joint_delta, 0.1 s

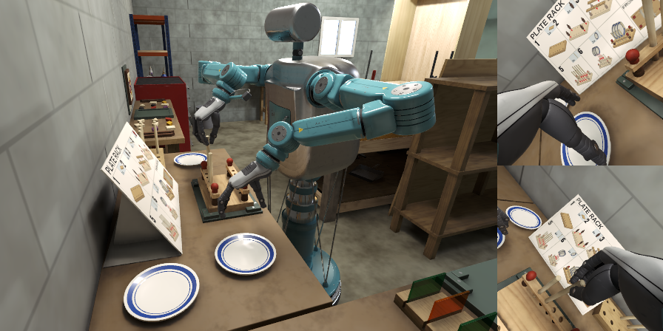R joints 103 -4 -87 96 58 -90 88, 446 129 226, 0 1 -100, 98 21 0, 3, tips 14 36 124, 24 54 125, 6 55 125. L joints 34 95 -48 134 44 -48 61, 401 369 105, 0 0 -100, -100 0 0, 96, tips 15 12 123, 21 -106 124, 4 -106 125. Torso joints 286. Base. Camera 605 1008 516, -30 -87 -39, -95 32 1

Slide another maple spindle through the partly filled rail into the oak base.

R498501494501498505504497t500508498i499496498m500496498 L501501501501502499499500 T499 B500500500
